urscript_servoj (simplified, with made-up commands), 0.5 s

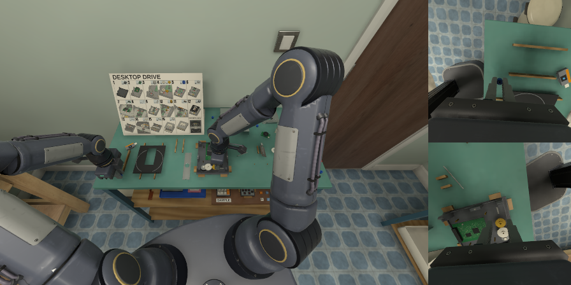R joints -15 38 -4 118 -32 32 -26, 393 -128 54, 1 2 -100, -91 41 0, 32. L joints 22 38 14 104 -44 43 -82, 454 288 43, 1 1 -100, 97 -25 0, 11. Torso joints 541. Base. Head -15 54. Camera 44 -17 724, 56 -15 -81, -26 -97 0
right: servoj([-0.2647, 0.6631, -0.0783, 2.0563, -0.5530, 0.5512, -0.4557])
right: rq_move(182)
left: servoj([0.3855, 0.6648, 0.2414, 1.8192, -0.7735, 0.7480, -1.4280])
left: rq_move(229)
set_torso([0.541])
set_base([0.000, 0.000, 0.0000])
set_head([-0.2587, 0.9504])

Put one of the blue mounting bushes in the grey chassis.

right: servoj([0.0380, 0.4634, -0.0907, 2.1876, -0.6127, 0.5269, -0.8165])
left: servoj([0.2061, 0.6892, 0.2808, 1.7942, -0.7460, 0.8330, -1.2949])
left: rq_move(255)
set_base([0.000, 0.000, -0.0001])
